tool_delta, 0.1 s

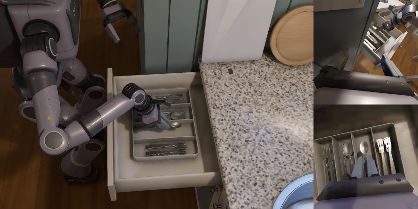R 37 1108 735, 50 86 3, 6 0 -100, 15. L -110 988 1077, 52 51 -69, -74 -14 -66, 94. Camera 1935, 1 80 60, 100 -1 0

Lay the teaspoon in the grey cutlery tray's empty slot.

R496500508500500500485 L500500500
